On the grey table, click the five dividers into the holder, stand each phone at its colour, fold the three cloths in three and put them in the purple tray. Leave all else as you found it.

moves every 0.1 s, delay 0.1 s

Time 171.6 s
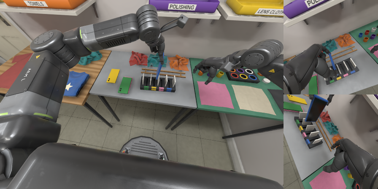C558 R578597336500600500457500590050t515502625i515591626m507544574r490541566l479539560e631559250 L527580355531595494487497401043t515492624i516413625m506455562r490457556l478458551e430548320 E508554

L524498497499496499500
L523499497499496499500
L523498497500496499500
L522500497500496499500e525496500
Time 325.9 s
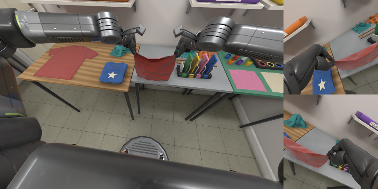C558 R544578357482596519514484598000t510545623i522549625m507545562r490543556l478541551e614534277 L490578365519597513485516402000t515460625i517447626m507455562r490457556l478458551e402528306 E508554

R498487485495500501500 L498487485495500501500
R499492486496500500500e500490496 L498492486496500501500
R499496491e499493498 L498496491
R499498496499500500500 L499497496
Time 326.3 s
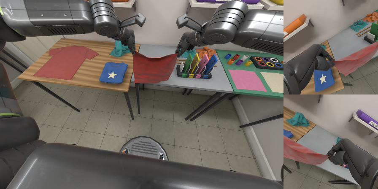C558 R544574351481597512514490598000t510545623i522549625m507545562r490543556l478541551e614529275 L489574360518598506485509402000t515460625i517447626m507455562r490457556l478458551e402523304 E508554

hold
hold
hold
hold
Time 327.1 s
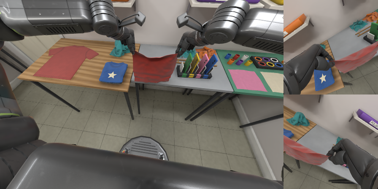C558 R543573351481597512514491599000t510545623i522549625m507545562r490543556l478541551e614529275 L489574359518598506485509402000t515460625i517447626m507455562r490457556l478458551e401523304 E508554

hold
hold
hold
hold
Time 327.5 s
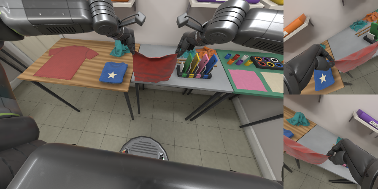C558 R543573351481597512514491599000t510545623i522549625m507545562r490543556l478541551e614529275 L489574359518598506485509401000t515460625i517447626m507455562r490457556l478458551e401523304 E508554

hold
hold
hold
hold
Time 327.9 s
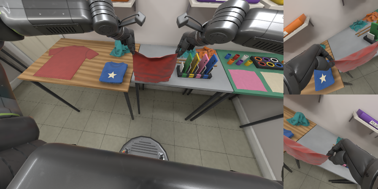C558 R543573351481597512514491599000t510545623i522549625m507545562r490543556l478541551e614529275 L489574359518598506485509401000t515460625i517447626m507455562r490457556l478458551e401523304 E508554

hold
hold
hold
hold
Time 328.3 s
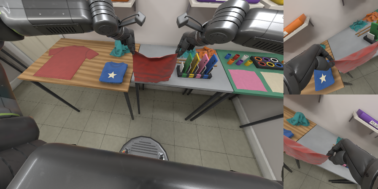C558 R543573351481597512514491599000t510545623i522549625m507545562r490543556l478541551e614529275 L489574359518598506485509401000t515460625i517447626m507455562r490457556l478458551e401523304 E508554

hold
hold
hold
R500505499 L500505499
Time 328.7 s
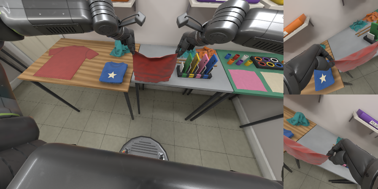C558 R543573351481597512514491599000t510545623i522549625m507545562r490543556l478541551e614529275 L489574359518598506485509401000t515460625i517447626m507455562r490457556l478458551e401523304 E508554

R501511499499501500500 L500511499499500500500
R501517500498501500500 L499517500498500500500
R501521500498500500500 L499521501498500500500
R501526500498500501500 L499526500498500500500
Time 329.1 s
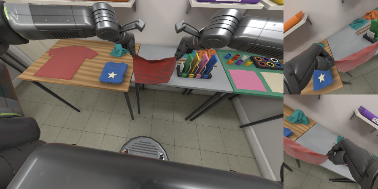C558 R544579351481598510515493599000t510545623i522549625m507545562r490543556l478541551e614531275 L489579359518598504485507401000t515460625i517447626m507455562r490457556l478458551e402525305 E508554

R501528500498500501500 L499528500498500500500
R501529500497500500500e499511504 L499529500497500500500e504509505
R501528500497500500500e498510505 L499528500e504508505
R501528501498500500500e498512505 L500528501498500501500e503512506
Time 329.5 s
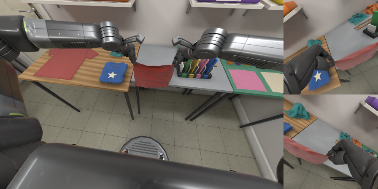C558 R544593351480598506515497599000t510545623i522549625m507545562r490543556l478541551e614537277 L488593360518598500485503401000t515460625i517447626m507455562r490457556l478458551e402531307 E508554

R501527504498500501500e498514505 L500527504497500501500e505514508
R502525509498500501500e495512507 L501524510e508513508
R503522515498500500500 L501522515498500500500e510512508
R503519519498500500500 L502520519498500500500e513511509
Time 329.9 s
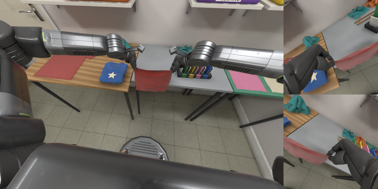C558 R545605356479598502515501599000t510545623i522549625m507545562r490543556l478541551e612543281 L488605364517598496485499401000t515460625i517447626m507455562r490457556l478458551e406537311 E508554

R503518521 L503519521e514510509
R503518522499500500500 L503518522499499500500
R504518522499500500500 L503517522498499500500
R503515523499500500500 L503515523499500500500
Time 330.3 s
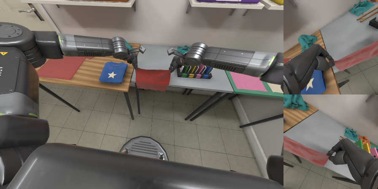C558 R546612364479598500515503599000t510545623i522549625m507545562r490543556l478541551e609546284 L490612372517598494486496401000t515460625i517447626m507455562r490457556l478458551e410540313 E508554

R503513524 L503513523
R504510525 L503510525
R504507526502501500500e484506511 L504508526502500500500
R504506527e482506512 L504506527
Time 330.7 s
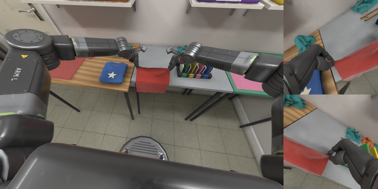C558 R548619376479598500515504599000t510545623i522549625m507545562r490543556l478541551e601551290 L492619384517598493485496401000t515460625i517447626m507455562r490457556l478458551e419546317 E508554

R504505528503500500500e482507511 L504505528503500500500
R504505528503500500500 L504505528503500500500
R504504528504500499500 L504504528504500499500
R504502527506500499500 L503503527506500499500
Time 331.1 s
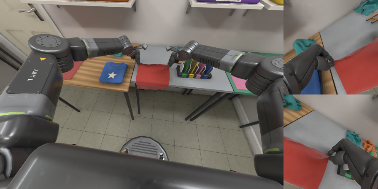C558 R550621389479598503515500599000t510545623i522549625m507545562r490543556l478541551e593555295 L493622397517598497485500401000t515460625i517447626m507455562r490457556l478458551e428552320 E508554

R504501526508500499500 L503501527508500499500
R504499525509500498500 L503500524509499499500e519508503
R503499521509500498500 L503499521509499499500
R502498517508500499500 L503498517508500499500
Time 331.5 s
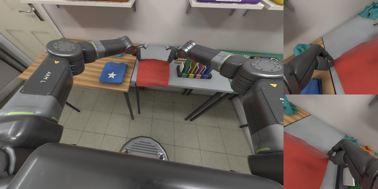C558 R552622400482597515514488598000t510545623i522549625m507545562r490543556l478541551e587559298 L495622408519598509485512402000t515460625i517447626m507455562r490457556l478458551e435555320 E508554

R502499512506501500500 L502499512506500499500
R501499506504501500500 L500498506504500499500
hold
hold
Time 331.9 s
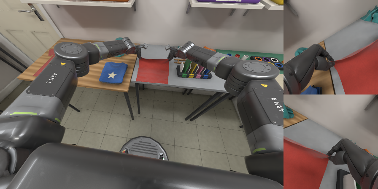C558 R552622404482596520515482597000t510545623i522548625m507545562r490543556l478541551e585560298 L496622412520597514485517403000t515460625i517447626m507455562r490457556l478458551e437557320 E508554

hold
hold
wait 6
R499498495502500499500 L499498495502500500500
R499497490503500499500 L499497491503500500500
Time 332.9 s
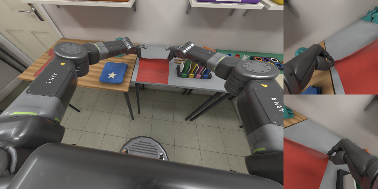C558 R553622404482596520515482597000t510545623i522548625m507545562r490543556l478541551e585560298 L496622412520597514485517403000t515460625i517447626m507455562r490457556l478458551e437557320 E508554

R498496486505500499500e516494493 L498497486505500500500
R498497482506500499500 L497497482506500499500
R497500479508499499500 L497499479508500499500
R496502478510499499500 L497501479510500498500e476510494
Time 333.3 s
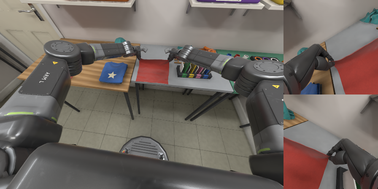C558 R552621399484595527515475596000t510545623i522548625m507545562r490543556l478541551e592558295 L495621408520596521485524404000t515460625i517447626m507455562r490457556l478458551e430555320 E508554

R496505478511500499500 L497505479512500498500e477517492
R497506480512500498500 L497506479513500498500
R497509481513500498500 L497509480513500498500
R497511481514500498500 L497510481513500498500
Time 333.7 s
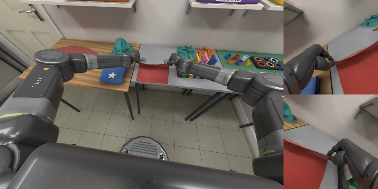C558 R551623391486590542514460591000t510545623i522548625m507545562r490543556l478541551e601567289 L494623400523590537487540409000t515460625i517447626m507455562r490457556l478458551e419562316 E508554

R498513483514500498500 L498513483513500498500
R498514485513500498500e503529485 L498514485513500498500
R498514487512499499500e500525488 L499515487512500499500
R499513490510500499500e498522490 L498514490510500499500
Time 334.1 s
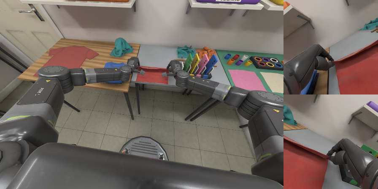C558 R550628385488580558512443581000t510545623i522548625m507545562r490543556l478541551e604580282 L493629393526581553488557419000t515460625i517447626m507455562r490457556l478458551e413575311 E508554

R499512493508500499500e497517493 L499511493508500499500
R499509495505500499500e496513495 L499509495506500499500
R500504497503500499500e498507497 L500504497
hold
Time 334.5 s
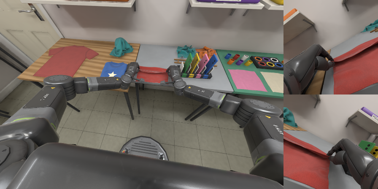C558 R549633382489573567511433574000t510545623i522548625m507545562r490543556l478541551e603587278 L492633390527574562489566426000t515460625i517447626m507455562r490457556l478458551e413583308 E508554

hold
hold
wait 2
R500498500t506510497i497489495m500500501r500499501l500500501 L499498500t501485495i502515495m500500501r500500501
R500497501t506500499i497497498m500499505r500498503l500500503 L499497501t500495498i500504498m500501505r500501502l501502502
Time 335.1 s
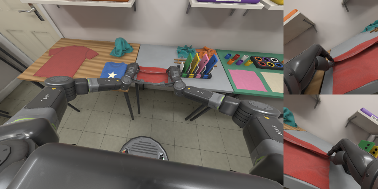C558 R549633382490572568511433573000t510545623i522548625m507545562r490543556l478541551e603588278 L492634390527573563489567426000t515460625i517447626m507455562r490457556l478458551e413583308 E508554

R501496501t506488501i497510500m500497508r500499505l501498507 L500496502t500507499i499492499m499499507r500501505l501502506
R501496501t507484502i497515501m500499507r500498505l500499505 L500496501t500510499i498488499m500501509r500502505l500502505
R500497499t509484502i496518501m500500506 L500497499t500512500i498487500m500501507
R499497497t503492501i497510500m500501505r500500502l500500502 L500497496t500507500i499492500r500500502l500500502
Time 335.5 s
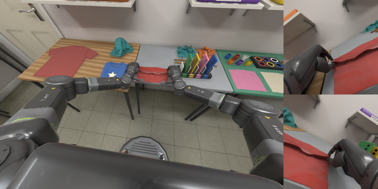C558 R549632383490572568511433573004t514533624i516560625m507543570r490541561l478540557e603587278 L492633391527573563489567426005t515467624i516439625m506456571r490459561l479461556e413583308 E508554

R499498493t500498500i499503500m500500502r500500502 L499497493t500502500i500498500r500500502
R498498489m499500501r500500502 L499498489501500500500l501500502e496498499
R497498484501500500500i500499500r500500502 L499499484r500500502
R496498480m500500501r500500502l501499501 L499497480501500500500r500500502l500500502
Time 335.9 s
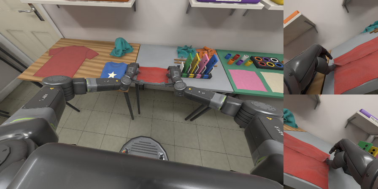C558 R549632379490572568511432573011t515528624i515565626m506543574r490541564l478540558e604587277 L492632388527573563489567427011t515471624i515435625m507456574r490459563l479461558e412582308 E508554

R495497475502500500500 L498497474502500500500
R495496470502500500500e510501489 L497496470r500501501l500500501
R494496467502500500500r500500501e510500488 L497496467502500499500r500501501
R494497466502500500500e509503487 L496497466
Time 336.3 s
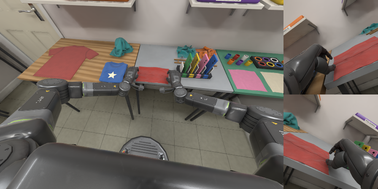C558 R547631368490570570511431571011t515528624i515565625m507543574r490541565l479539559e608589272 L491631377527571565490569428010t515471624i515435625m507456574r490459565l479461560e407584305 E508554

R493501467e507506487 L497500466502500500500
R494502472501500499500e505506489 L497502471
R497501482e503503493 L498501482
R499499494501500500500
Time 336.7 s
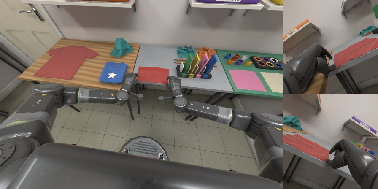C558 R544631356490569572511429570011t515528624i515565625m507543574r490541566l479539559e611590267 L489631364527570566490571430010t515471624i515435625m507456574r490460566l479461560e402586301 E508554

hold
hold
R500499499
hold
R500501498t500495500i500506500 L500500499t500507500i499493500
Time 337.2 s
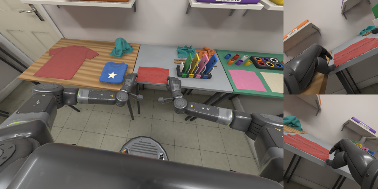C558 R544631355490569572511429569011t515528624i515565625m507543574r490541566l479539559e611591266 L489632363527570566490571430010t515471624i515435625m507456574r490460566l479461560e402586300 E508554

R500503498t500489500i500511500 L500503498t500512500i499488500
R499506498499500500500t500484500i500516500 L500507497499501500500t500516500i500484500
R499508498497500500500 L500509497498500500500
R500509499496500501500i500507500 L499509499496500500500
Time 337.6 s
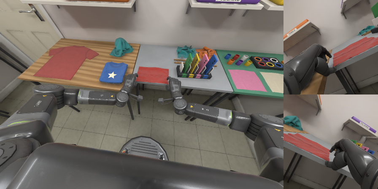C558 R544633355490569572511429570026t515519625i515575625m507544575r490541566l479539559e611592266 L490633363527570566489570429027t515482624i515424625m507456574r490460566l479461560e402587300 E508554

R501509500496500501500 L500508500495500501500e502497503
R501508502496500501500 L500508502496500501500e503497504
R500507503496500500500 L501507504497500500500
R501506505 L500507506498500500500
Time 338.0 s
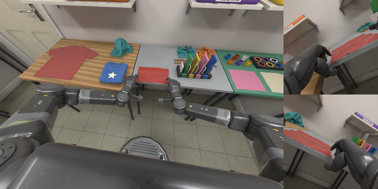C558 R544638355489574567512434575036t515512624i515582625m507544575r490541566l479539559e610592267 L490638363527575561489565425036t515488624i515418625m506456574r490460566l479461560e403587301 E508554

R501505507 L501504507
R501504509 L501503508
R501501511 L502502510
R502500512e497497507 L502501511
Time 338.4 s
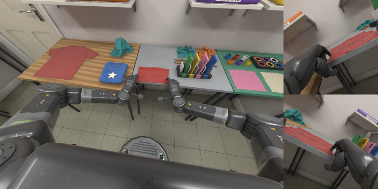C558 R544641358489575566511435575036t515512624i515582625m507543575r490541566l479539559e609593268 L490640366527575560489564424036t515488624i515418625m506456574r490460566l479461560e405587302 E508554

R502501511 L502501511
R501502507 L501501508
R500502503 L500502503
R500501500 L500502500
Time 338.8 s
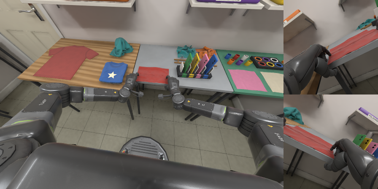C558 R545641363489575566511435575036t515512624i515582625m507543575r490541566l479539559e607592270 L491641371527575560489564424036t515488624i515418625m506456574r490460566l479461560e407587302 E508554

R500501499 L500502499
R500501498 L500500498
R500500496 L499499497
R500499495 L499499496
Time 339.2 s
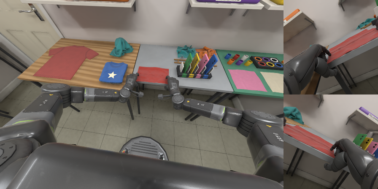C558 R545642363489575566512435575037t515512624i515582625m507543575r490541566l479539559e607593270 L491643371527575560489564424036t515488624i515418625m506456574r490460566l479461560e407588302 E508554

R499499493 L499499494
R498499492 L499499493e499498500
R499499492 L499499493
R499499492 L499499493i500501501
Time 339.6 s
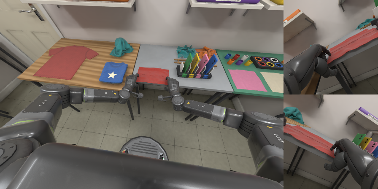C558 R545642360489575566511435575037t515512624i515583625m507543575r490541566l479539559e608593269 L490643369527575560489564424037t515488624i515417625m506456574r490460566l479461560e406588302 E508554

R499499492 L499500493
R499499494 L500499495
L500499497
Li500501499
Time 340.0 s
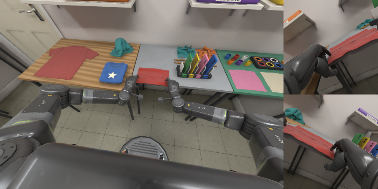C558 R544643358489575566511435575037t515512624i515583625m507543575r490541566l479539559e608594268 L490643367527575560489564424037t515489624i515417626m506456574r490460566l479461560e405588302 E508554

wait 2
Li500501500
Rt500502500i500498500 Lt500498500i500503500
R500497501t500506500i500495500 L500497500t500495500i500506500
R500494503 L500494501
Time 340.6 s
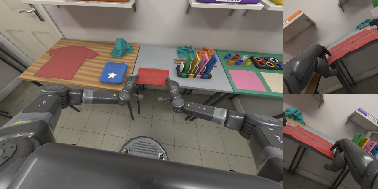C558 R544643358489575566511435575036t515512624i515582625m507543575r490541566l479539559e608594268 L490643367527575560489564424036t515488624i515417625m506456574r490460566l479461560e405588301 E508554

R501493504501500500500i500495500 L500493502501500500500t500496500i500505500
R501493504503500500500t500504500i500495500 L500493503503500500500t500497500i500505500
R501493502504500500500i500495500 L500493502504500500500t500497500i500504500
R499494500503500500500t500504500i500495500 L500494500503500499500t500497500i500504500
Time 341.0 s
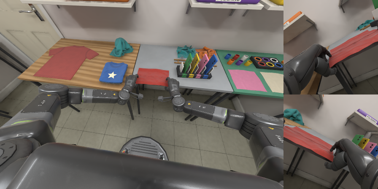C558 R545640360489573568512433574026t515518624i515575625m507543575r490541566l479539559e608593268 L490640368527574562489566426027t515483624i515425625m506456574r490460566l479461560e405588302 E508554

R499494498503500499500t500504500i500495500e501498501 L500494498503500499500t500496500i500504500
R499494496504500499500t500499500i500495500 L500494496504500499500t500496500i500504500
R500494496t500499500i500495500 L500494496t500496500i500504500
R500495496502500500500i500495500 L499495496502500500500t500496500i500504500
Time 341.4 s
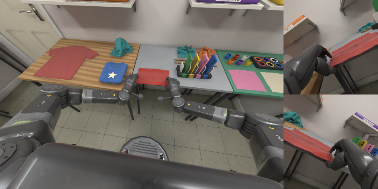C558 R545638360490570571511430571021t515521625i515570626m507543575r490541566l479539559e609593268 L490638367527571565490569429021t515479624i515429625m506456574r490460566l479461560e405588301 E508554

R500496495i500494500 L499496496t500496500i500504500
R499498495i500494500 L499498495t500496500i500504500
R499499496i500494500 L500498495t500496500i500504500
R499499496i500494500 L500499496t500496500i500504500
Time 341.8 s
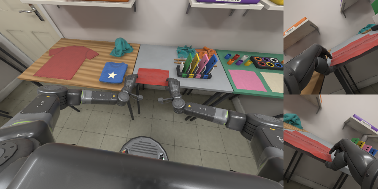C558 R545637358490569572511429569019t515519625i515563626m507543575r490541566l479539559e609593267 L490637366527570566490571430015t515475624i515433625m507456574r490460566l479461560e404588300 E508554

R500500496i501494500 L500500496t500496500i500504500
R499500497i501494500 Lt500496500i500504500e500498501
R499500497i501494500 L500500497t500496500i500504500
R499500497i500494500 L500500497t500496500i501504500
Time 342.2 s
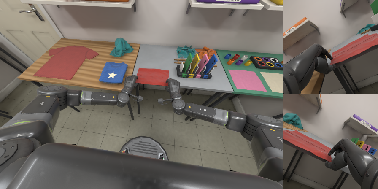C558 R544637357490569572511429570016t515519625i516556626m507543575r490541566l479539559e609594266 L490637365527570566490571430007t515470624i515438625m507456574r490460566l479461560e404588300 E508554

R500500497i501493499 L499501496t500496500i501505500
R500499497t500504500i500497499 L499500497t500496500i501505500
R500499497t501509499i501494498m500500499r500500499l500500499 Lt500496500i500505500
Rt500506500i500498500r500499500l500500501 L500499498t500496500i500505500
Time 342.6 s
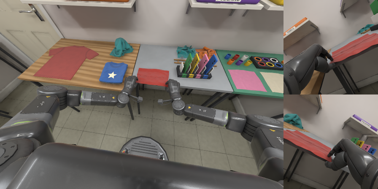C558 R544638356490569572511429570012t515520625i517549625m507543575r490541566l479539559e609594266 L490638364527570566490571430000t515465624i516444625m506456574r490460566l479461560e404589300 E508554

Rt500507500 Lt499496500i500505500
Rt500505500r500500501 Lt500495500i501506499
Rt500507500m500500501 Lt500494500i501507498
Rt500506500l500500499 Lt500493499i500503499
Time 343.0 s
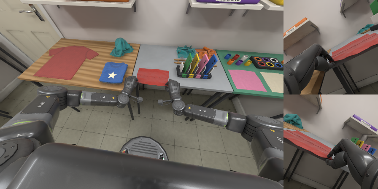C558 R544638356490569572511429570000t515529624i518546624m507543574r490540566l479539560e610594266 L490638364527570566490571430000t515463625i516447626m506456574r490460566l479461560e404589300 E508554

Rt500506500 Lt500494498i501506498
Rt500507500 Lt501490496i502511496m500500499r500500499l500500499
Ri499510501 Lt502487495i503516494m500500497r500500497l501500497
R500499500t500500499i498518500 Lt502486495i503516494
